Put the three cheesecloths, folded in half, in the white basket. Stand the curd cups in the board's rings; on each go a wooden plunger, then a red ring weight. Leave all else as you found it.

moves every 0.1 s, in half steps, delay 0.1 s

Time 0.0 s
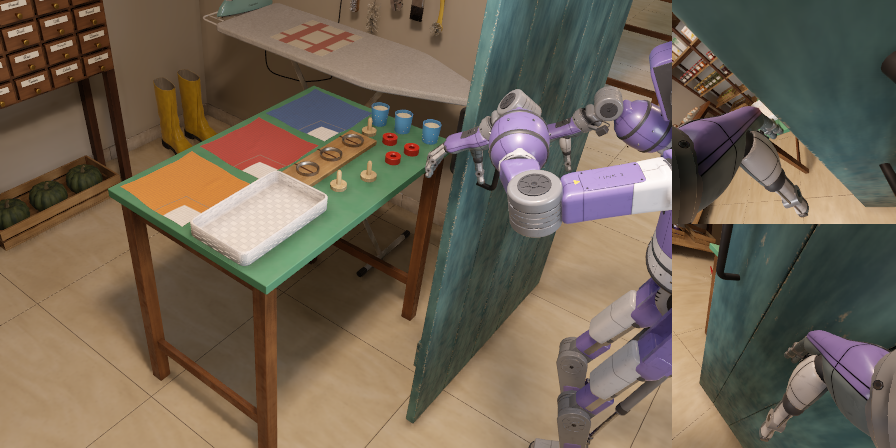C538 R658730621500600500406500534096t515488623i521606624m504606625r487607622e748706594 L584706566500600500594500466096t515512623i521394624m504394625r487393622e599666483

hold
B500501500
B499504500
B498509500
B497514500
B497518500
B496522500
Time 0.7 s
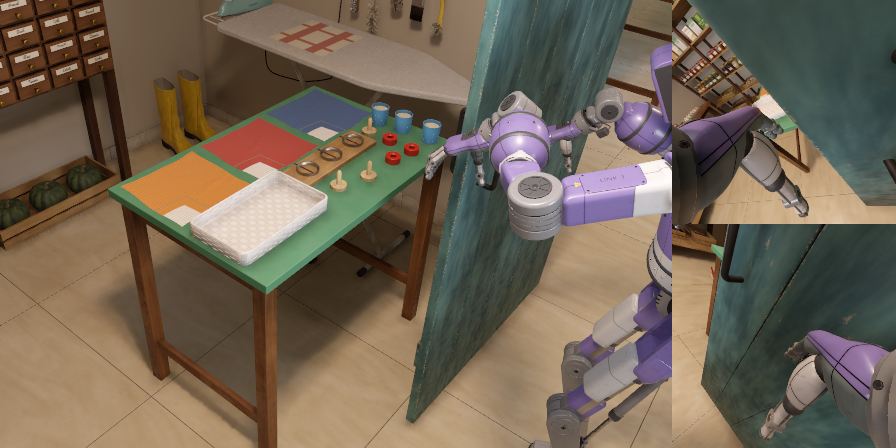C538 R658730618500600500406500534096t515488623i521606624m504606625r487607622e748706591 L583706563500600500594500466096t515512623i521394624m504394625r487393622e599666479

B495526500
B494529500
B494532500
B494533500
B493535499
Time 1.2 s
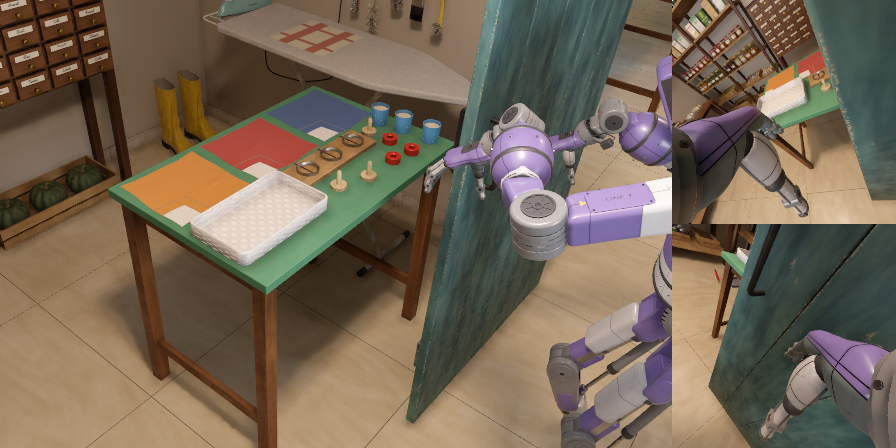C538 R656730604500600500406500534096t515488623i521606624m504606625r487607622e746706576 L581706549500600500594500466096t515512623i521394624m504394625r487393622e596666465

B493537499
B493538500
B493538500
B493537500
B493536500
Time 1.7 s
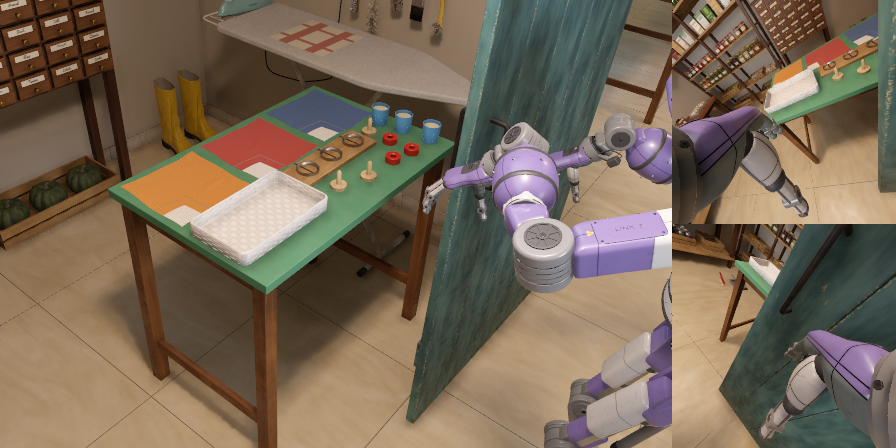C538 R653730586500600500406500534096t515488623i521606624m504606625r487607622e742706556 L578706531500600500594500466096t515512623i521394624m504394625r487393622e593666445

B493535500
B493534500
B494532500
B494529500
B495525499
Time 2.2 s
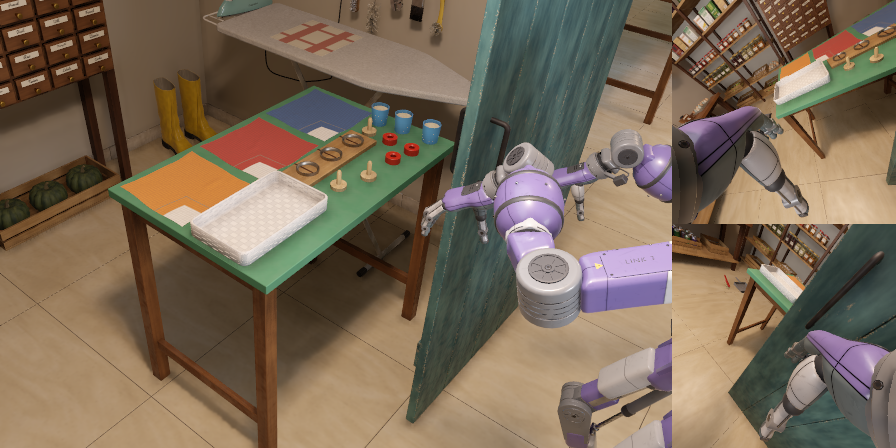C538 R649730565500600500406500534096t515488623i521606624m504606625r487607622e740706537 L575706510500600500594500466096t515512623i521394624m504394625r487393622e590666426

B496521499
B497517500
B498513500
B498509500
hold
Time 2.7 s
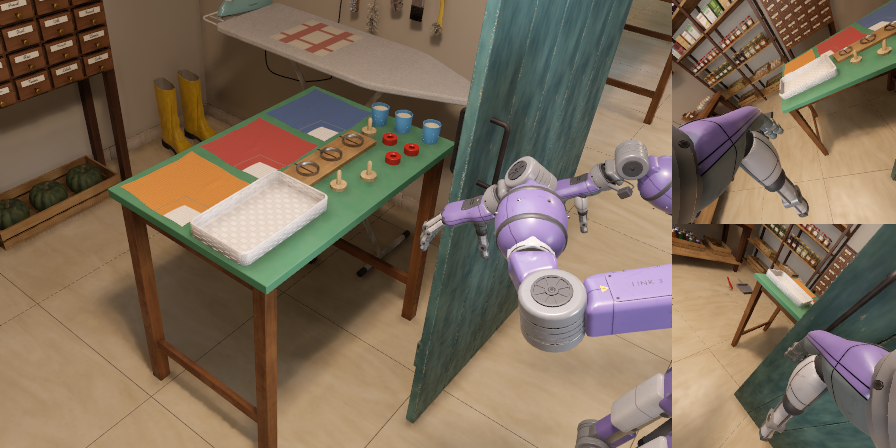C538 R648730555500600500406500534096t515488623i521606624m504606625r487607622e738706527 L573706500500600500594500466096t515512623i521394624m504394625r487393622e588666416

B500502500
B502502500
B503503499
B504505498
B505507497
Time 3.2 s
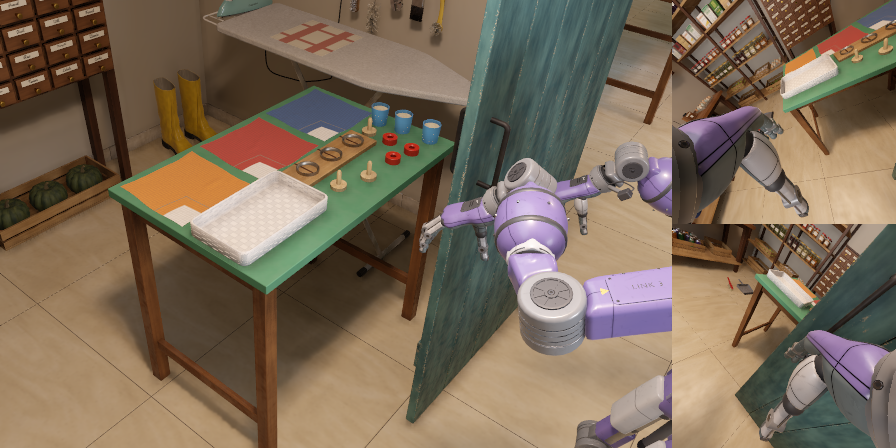C538 R647730553500600500406500534096t515488623i521606624m504606625r487607622e737706525 L572706498500600500594500466096t515512623i521394624m504394625r487393622e587666414

B506508497
B507510497
B508512496
B509513495
B511514494
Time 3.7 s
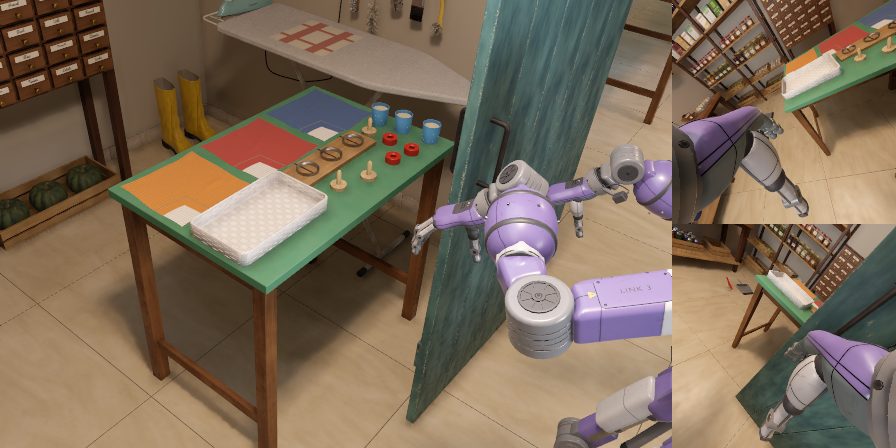C538 R643730550500600500407500536096t515488623i521606624m504606625r487607622e733706521 L568706496500600500594500465096t515512623i521394624m504394625r487393622e582666412

B512516494
B513517494
B514519493
B515520492
B516521492
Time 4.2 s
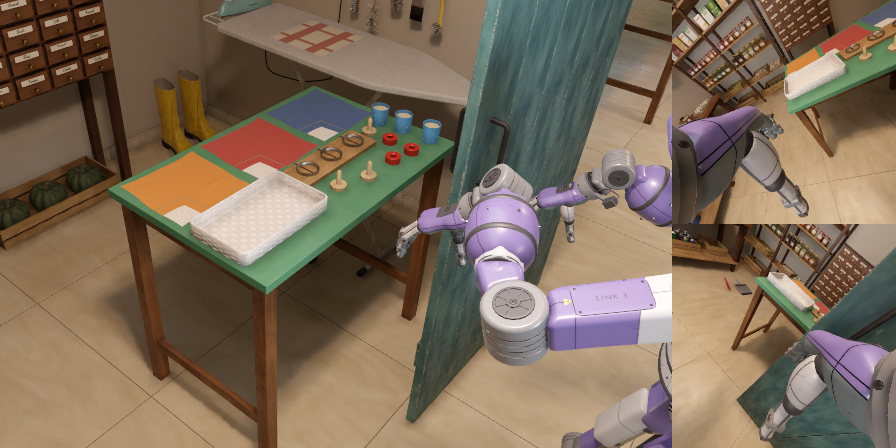C538 R637730546500600500407500537096t515488623i521606624m504606625r487607622e725706514 L561706493500600500593500463096t515512623i521394624m504394625r487393622e572666409

B517523492
B518524491
B520526490
B520527490
B521528490
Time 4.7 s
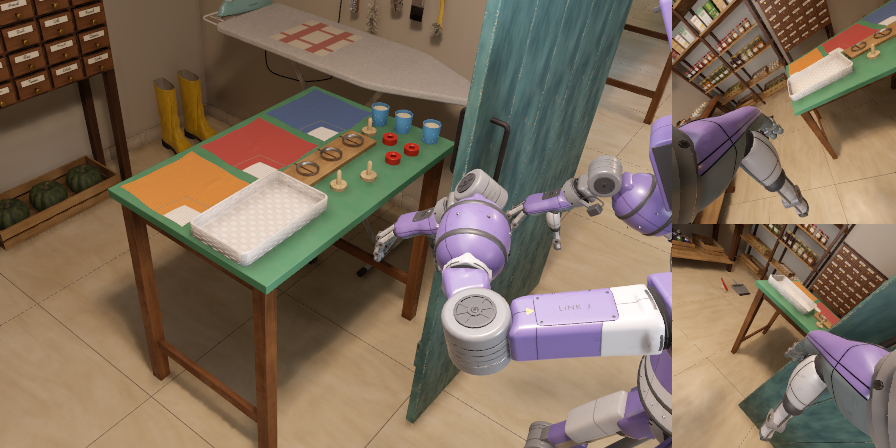C538 R627730539500600500409500540096t515488623i521606624m504606625r487607622e714706504 L549706489500600500592500460096t515512623i521394624m504394625r487393622e557666404

B522528490
B523530489
B523531488
B524532488
B526534488
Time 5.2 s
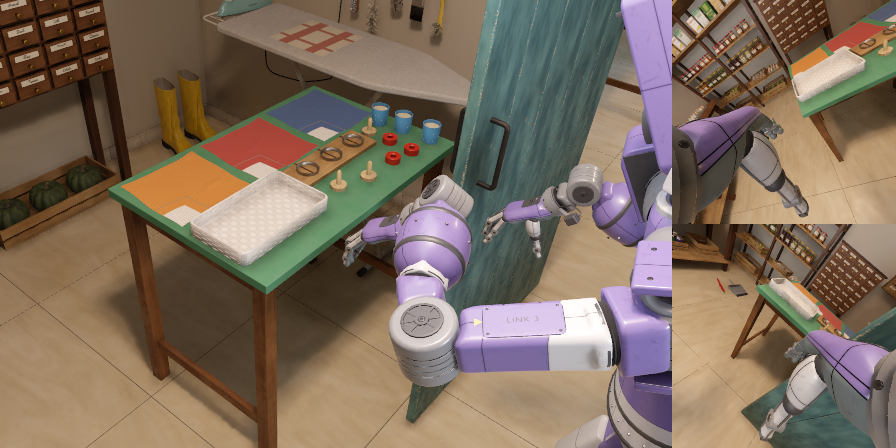C538 R613730530500600500410500544096t515488623i521606624m504606625r487607622e699706493 L532706484500600500590500456096t515512623i521394624m504394625r487393622e539666399

B526535487
B526534487
B527535487
B528537486
B529538486
